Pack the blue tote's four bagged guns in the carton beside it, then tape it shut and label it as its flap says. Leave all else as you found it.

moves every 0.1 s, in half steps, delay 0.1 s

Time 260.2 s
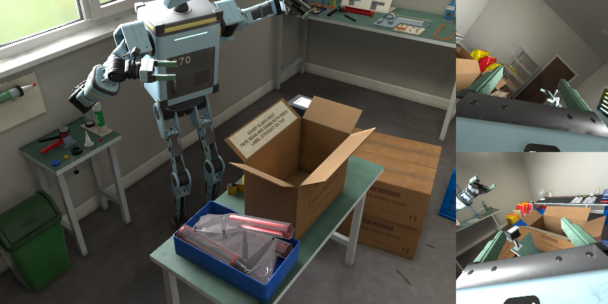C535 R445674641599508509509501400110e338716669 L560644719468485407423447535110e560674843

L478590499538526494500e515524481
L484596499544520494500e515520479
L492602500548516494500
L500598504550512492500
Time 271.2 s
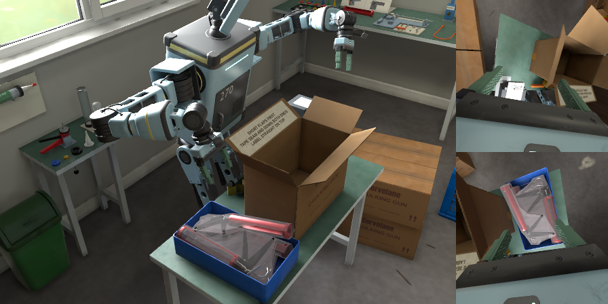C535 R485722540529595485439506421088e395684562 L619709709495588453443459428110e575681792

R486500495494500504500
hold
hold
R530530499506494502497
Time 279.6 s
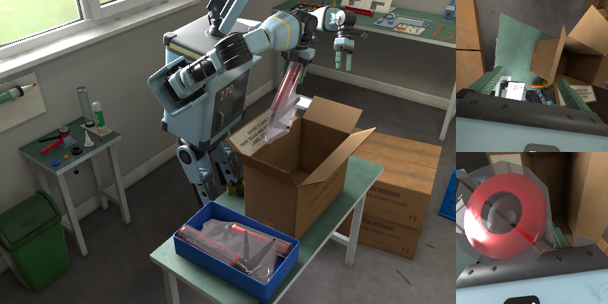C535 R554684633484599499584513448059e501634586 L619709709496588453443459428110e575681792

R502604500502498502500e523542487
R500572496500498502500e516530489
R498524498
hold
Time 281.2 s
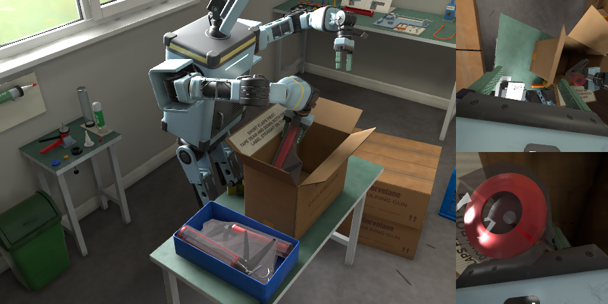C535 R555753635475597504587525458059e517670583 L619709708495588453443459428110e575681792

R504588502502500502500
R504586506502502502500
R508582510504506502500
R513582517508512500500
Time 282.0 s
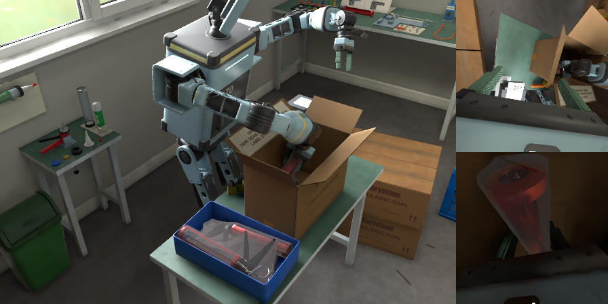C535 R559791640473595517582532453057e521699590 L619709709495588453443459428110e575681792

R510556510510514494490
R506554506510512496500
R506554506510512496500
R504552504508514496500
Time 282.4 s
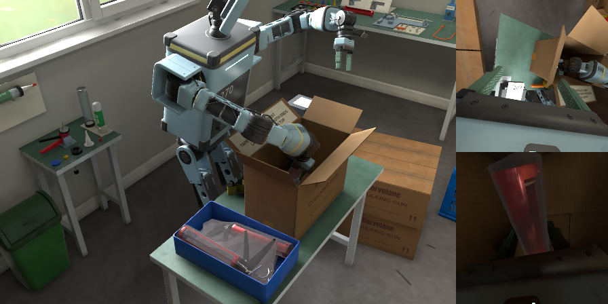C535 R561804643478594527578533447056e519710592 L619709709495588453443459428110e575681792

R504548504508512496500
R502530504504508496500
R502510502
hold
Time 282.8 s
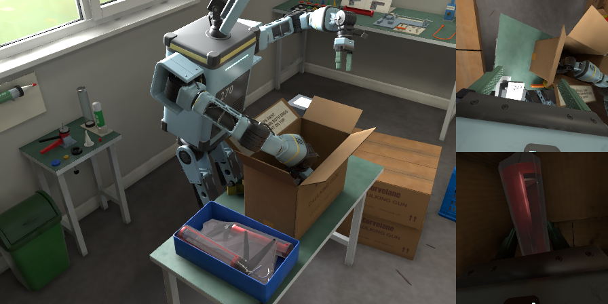C535 R562814644483593534574534443055e516718594 L619709708495588453443459428110e575681792

hold
R500500500502500500510
R500500500502500500504
R500500498500500498505
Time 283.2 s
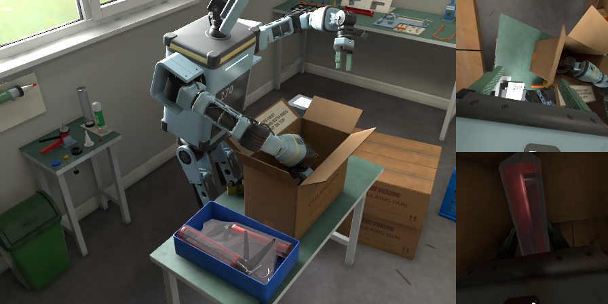C535 R562814644484593534574534442057e516718594 L619709709495588453443459428110e575681792

hold
R500500500500500500503
hold
R500500500500500500519
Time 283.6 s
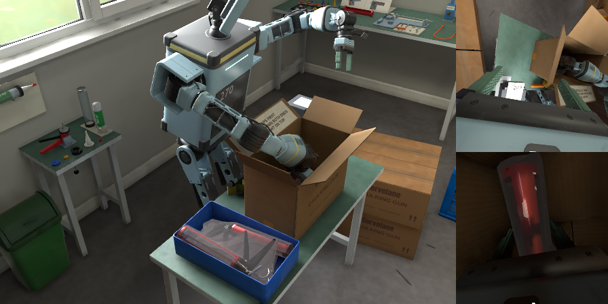C535 R562814644484593534574534443067e516718593 L619709709495588453443459428110e575681792

hold
hold
hold
R500494500
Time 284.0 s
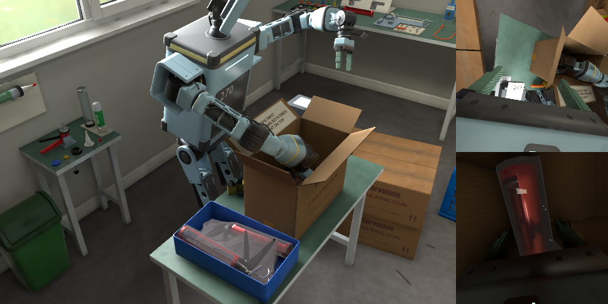C535 R562814644484593534574534443085e516718593 L619709708495588453443459428110e575681792

R504472494
R509448484e507458474
R511438477e505450470
R507436480
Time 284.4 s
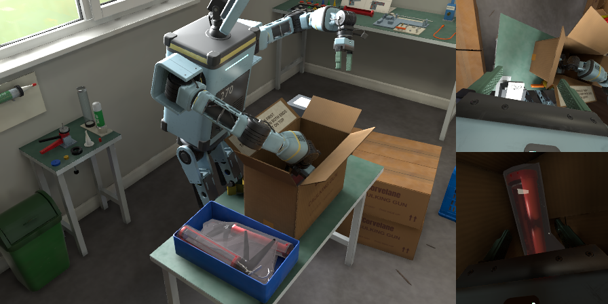C535 R563807641484593534574534442086e516714590 L619709709495588453443459428110e575681792

R505422482
R503406484
R501396484
R497396486
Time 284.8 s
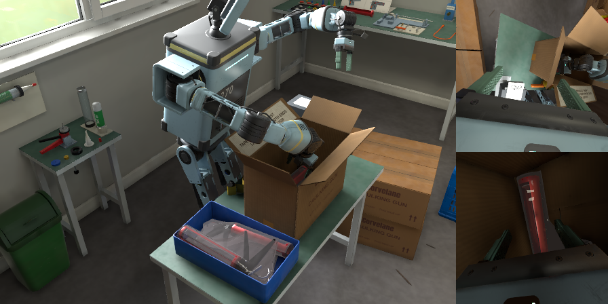C535 R564789637484593534574534442086e516702583 L619709709495588453443459428110e575681792

R497396486
R497394486
R497394486e485430477
R497394488
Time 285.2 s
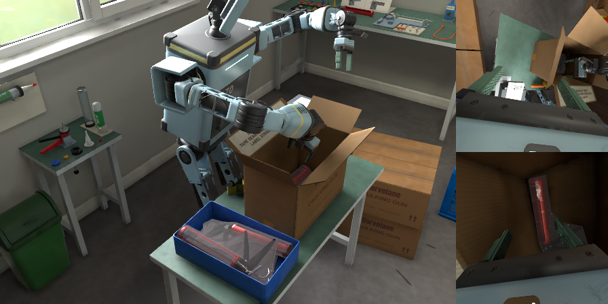C535 R564766634484593534574534442086e513687575 L619709709495588453443459428110e575681792

R497394488
R497394486
R497396484
R495396484500500500500
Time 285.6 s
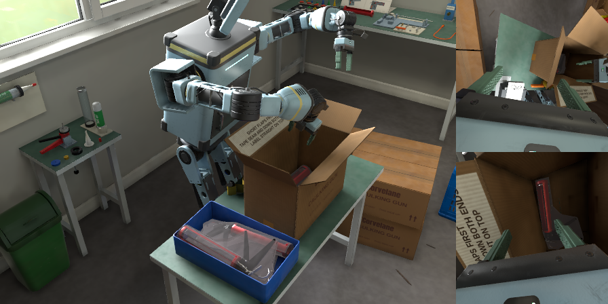C535 R563743631484593534574534442086e509674572 L619709709495588453443459428110e575681792

R489398478500506498500e469440485
R481404471498514498503
R470418461496524498500
R462438458494528496500
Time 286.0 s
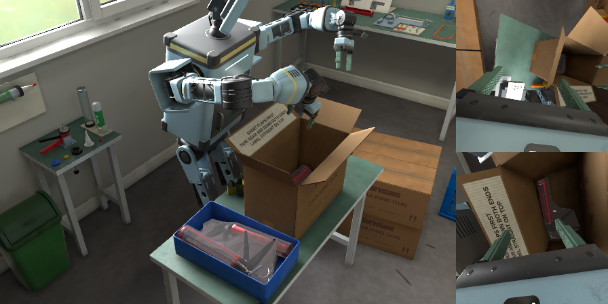C535 R560721626488593534570532436089e502661568 L619709709495588453443459428110e575681792

R473466471496520498500
hold
R502502500
hold
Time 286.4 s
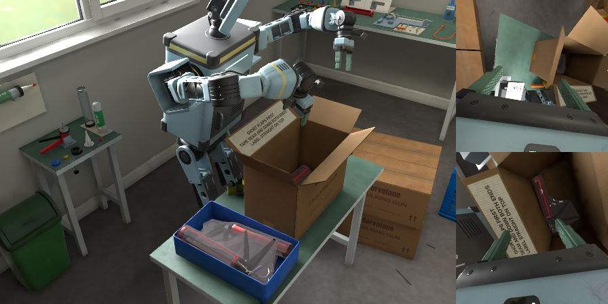C535 R555715621493594533563530428089e493655563 L619709708495588453443459428110e575681792

hold
hold
R498500498
hold
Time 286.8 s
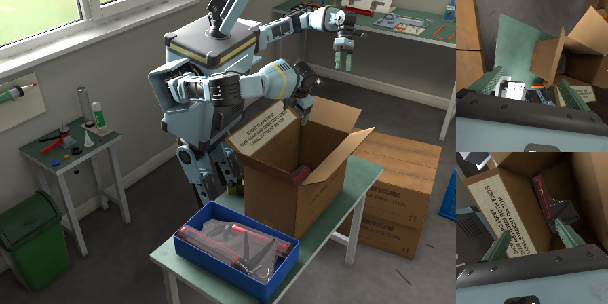C535 R556715621493594533563530428089e493655563 L619709708495588453443459428110e575681792

hold
hold
R481490481496514496500
R462482462494530494500
R454482452492536494500
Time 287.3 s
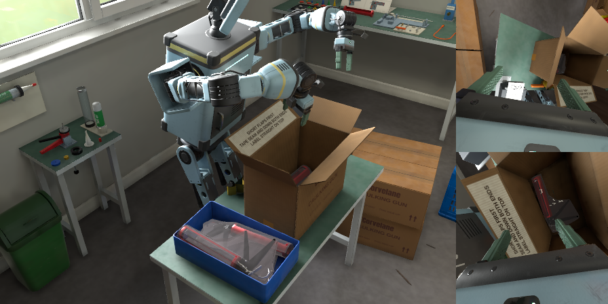C535 R554714619495595532560528425089e491654562 L620709709495588453443459428110e575681792

R454490452492536496500e427478473
R456494454492536496500e427480477
R456496456492536496500e427486479
R456498456492534496500e429492481
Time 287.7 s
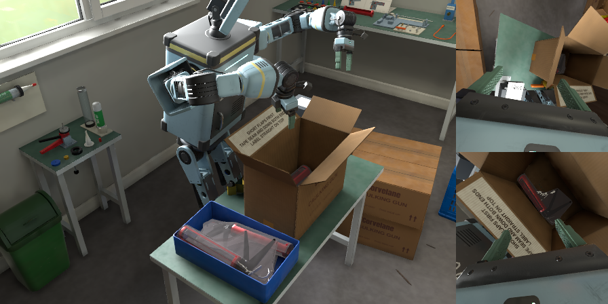C535 R544712609507596525538521410089e474650555 L619709708495588453443459428110e575681792

R456496454492534494500e429494485
R454496452492536494500e427498487
R454496454492536496500e427502487
R456496454494534496500e432506491
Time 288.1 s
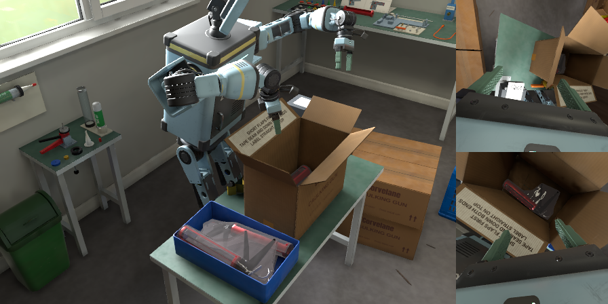C535 R534711599516597516513514402089e458649552 L619709709495588453443459428110e575681792

R456498454492534496500
R456494452492536494500
R454498452492536496500
R452498452492536496500e439538489
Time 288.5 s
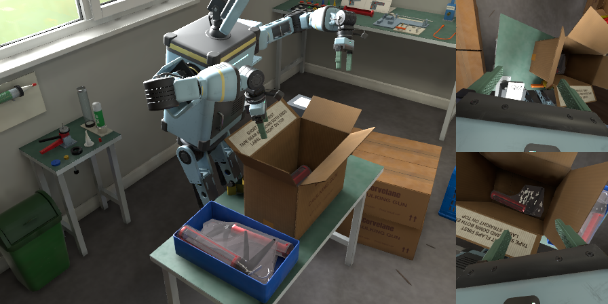C535 R525710589523597506487509401089e443651550 L619709709495588453443459428110e575681792

R452496450492534496500
R447500446492534496500
R443502441492536494500e432558499
R437508431492534496500
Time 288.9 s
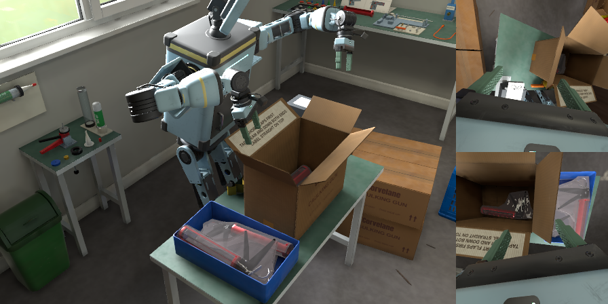C535 R514709578526596493462504408089e429660549 L619709709495588453443459428110e575681792

R432512423492530496500
R432518419494524496500
R432526419496516498500
R434532419498508500500
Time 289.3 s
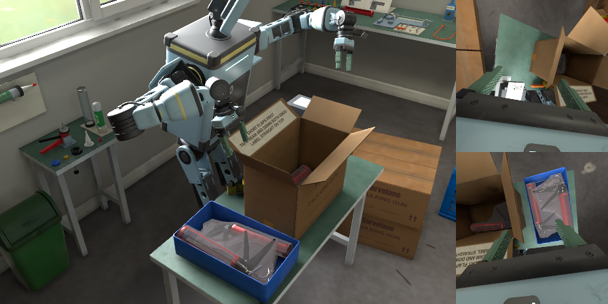C535 R500712562527595482442501418089e412678552 L619709709496588453443459428110e575681792

R438536421498504502500
R438538421
R442534425
R464522454e475536525
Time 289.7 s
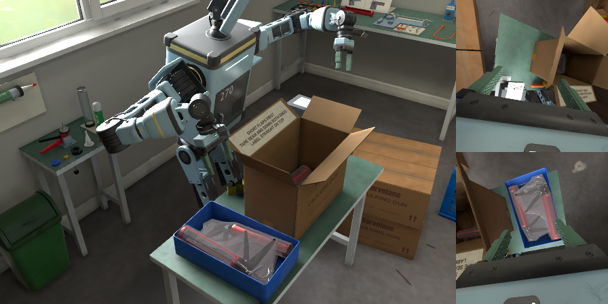C535 R486719544526595480439500421089e399694560 L619709709495588453443459428110e575681792

R487508485
hold
hold
R502498500
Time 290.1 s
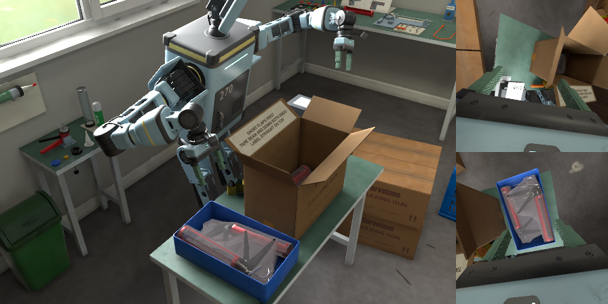C535 R481722538526595480439500421089e396698563 L619709709495588453443459428110e575681792

hold
R502498500
R504498500
hold
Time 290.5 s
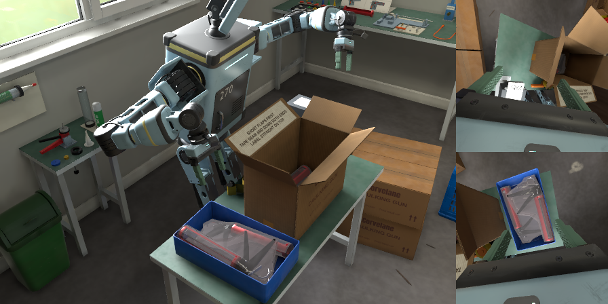C535 R481722538526595480439500421089e396698563 L619709708495588453443459428110e575681792

hold
hold
R484536509496498510490
R469572519491498520500
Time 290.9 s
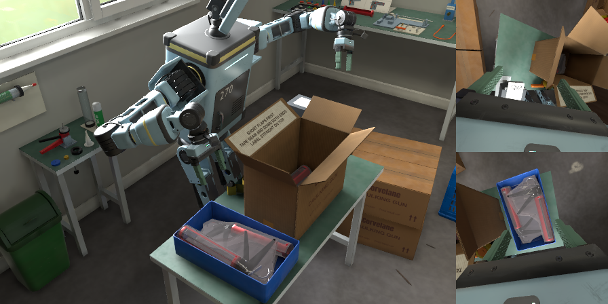C535 R481722538525595480439499421089e396698563 L619709709495588453443459428110e575681792

R461588524489498525500
R461586522489496525500
R463586520491496524500
R465586518491498522500e494472502
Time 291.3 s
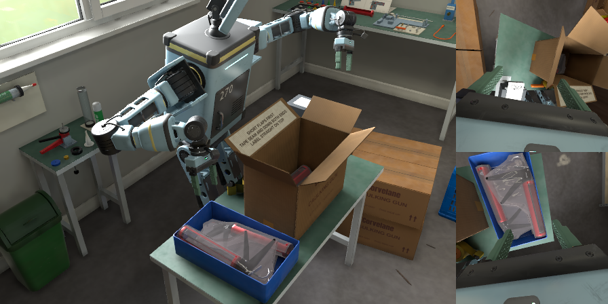C535 R473741543508596473443482420079e392699566 L619709709495588453443459428110e575681792

R471588513493498518500e502464492
R476590509495498514500e517460481
R484590503494500510500e527464473
R490590496496500506500e537472468
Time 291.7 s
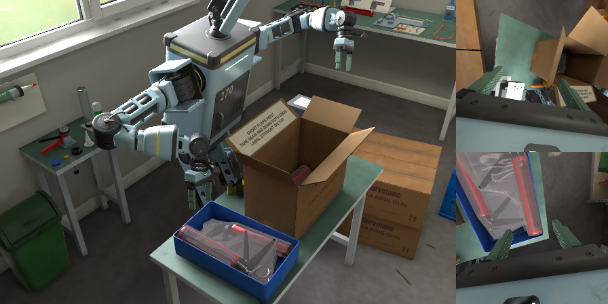C535 R467761546496595468447471420079e393692564 L619709709496588453443459428110e575681792

R494594492e544484464
R498586492e542490466
R500554496
R500518500
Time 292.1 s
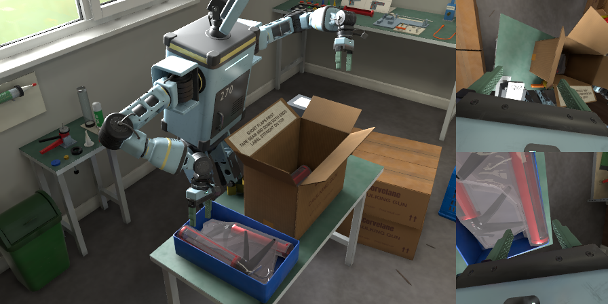C535 R466780545494594467448469421079e402687557 L619709708495588453443459428110e575681792

hold
hold
R500522492
R497546482
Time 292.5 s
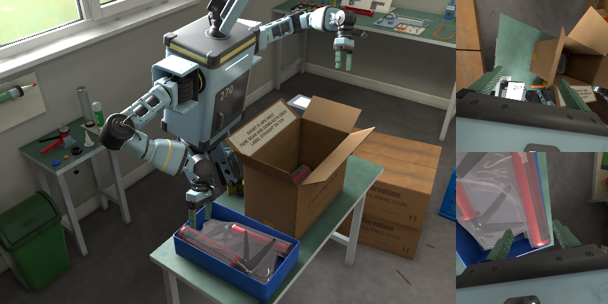C535 R466781545495594467447469421079e404688556 L619709709496588453443459428110e575681792

R495556480
R495554482
R495546484
R497536488
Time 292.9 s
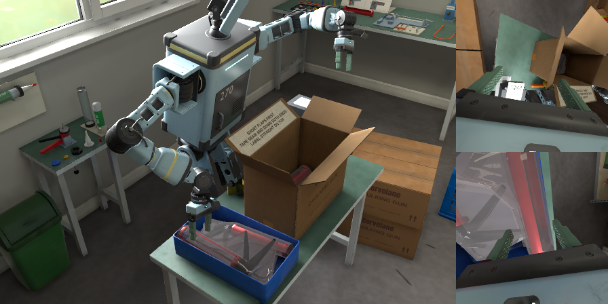C535 R465793540494594467447469421079e410689553 L619709708495588453443459428110e575681792

R500530490
R498526490
R498516494
R500506498
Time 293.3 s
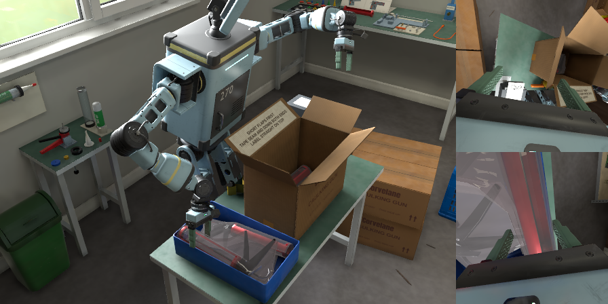C535 R465798538494594467447469421079e414691551 L619709709496588453443459428110e575681792

hold
R500506498502498500460
R500506498502498498460
R502506500504500498460
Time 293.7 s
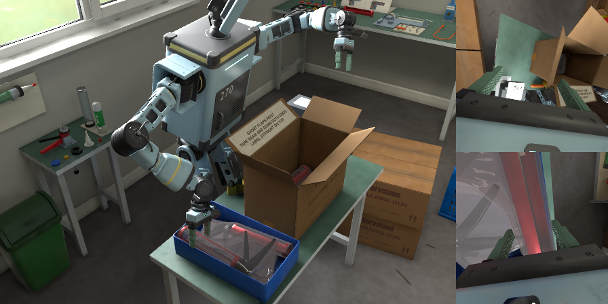C535 R464798538493594465448467421070e414691551 L619709709495588453443459428110e575681792

R502510504504500498460
R502510502504500498490
R502508504504500498490
R502508504504500498490
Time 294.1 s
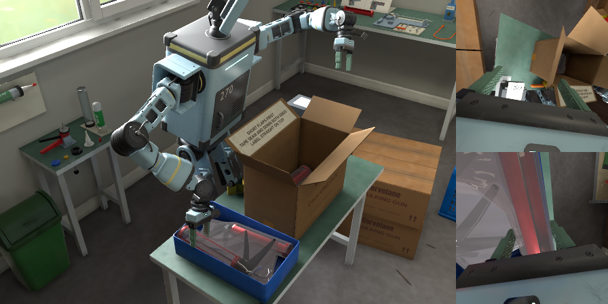C535 R464798538493594466448467421067e414691551 L619709709495588453443459428110e575681792

hold
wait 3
R504490504
R506472508
R513466515
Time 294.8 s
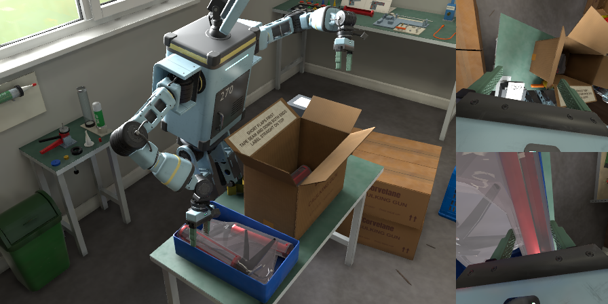C535 R465797538493594467448469421067e414691551 L619709708495588453443459428110e575681792

R519478529
R519500529
R517518521500498498515
R507518514500498500500
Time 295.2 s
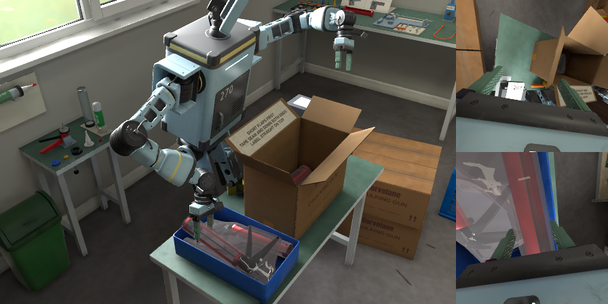C535 R468794543494594467447469421068e413690551 L619709709496588453443459428110e575681792

hold
hold
R500502498
R506504496502500492500
R510508494503502482500
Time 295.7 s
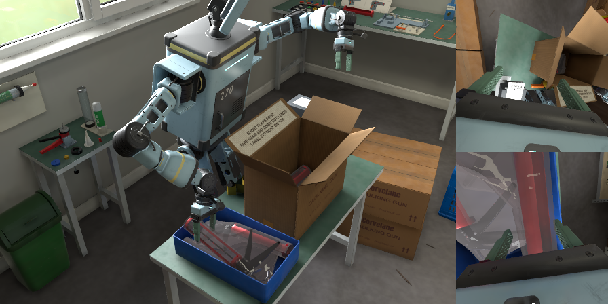C535 R469796544495594467447469421082e416691550 L619709709496588453443459428110e575681792

R512510491505504478500
R512510491505504478500
R508506496
hold
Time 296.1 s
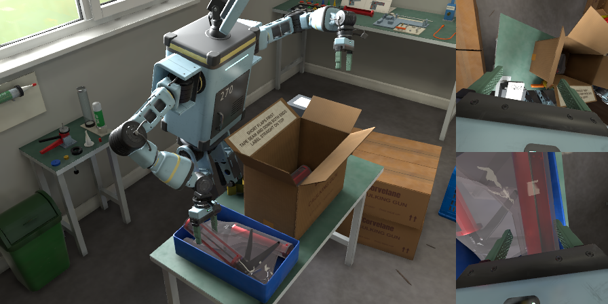C535 R471798543508595470442480421082e412691552 L619709709496588453443459428110e575681792

hold
R500500500500500498460
R500500500500500498460
R500502502500500500460
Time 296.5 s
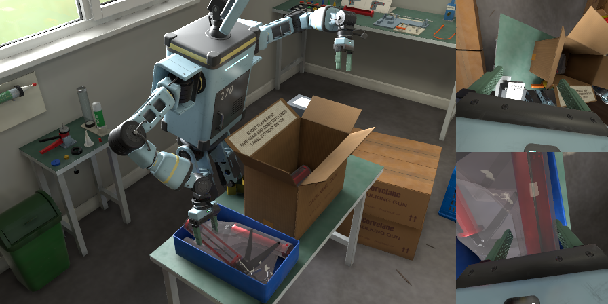C535 R471798542510595470441481422075e412691552 L619709709495588453443459428110e575681792

R500502504500500502490
R500502504502500500490
R500502504502500500490
hold
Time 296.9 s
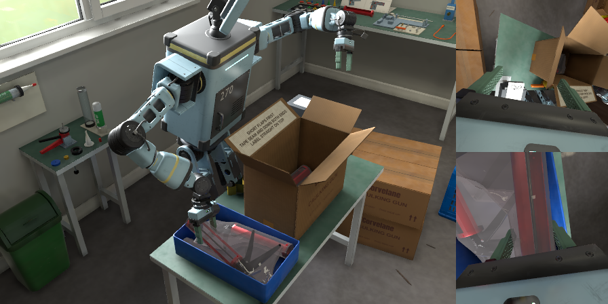C535 R471798542510595469441481422068e412691552 L619709708495588453443459428110e575681792

hold
hold
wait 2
R504466502504496502500
R506428500506494504500
